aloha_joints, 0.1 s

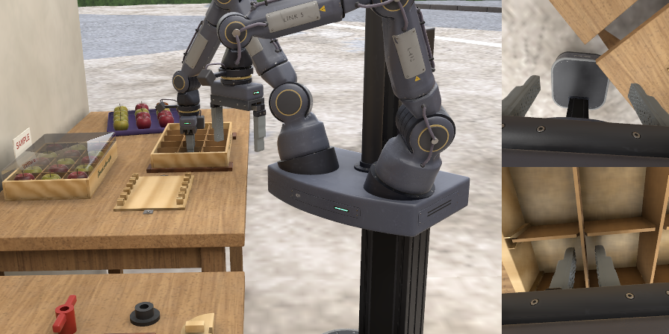R joints 53 12 -25 114 2 35 -33, 141 -545 33, 0 0 -100, -71 -70 0, 23. L joints -39 34 -4 81 -14 77 39, 446 -9 233, 0 0 -100, 0 -100 0, 110. Torso joints 522. Base. Camera 1301 898 578, -67 -68 -31, -71 71 -3
[-0.673, 0.599, -0.077, 1.406, -0.249, 1.350, 0.686, 1.00, 0.933, 0.216, -0.442, 1.994, 0.035, 0.610, -0.583, 0.21, 0.522, 0.000, 0.000, 0.000]

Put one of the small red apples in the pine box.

[-0.673, 0.598, -0.077, 1.407, -0.249, 1.349, 0.686, 1.00, 0.886, 0.121, -0.460, 1.977, -0.034, 0.714, -0.519, 0.21, 0.522, 0.000, 0.000, 0.000]
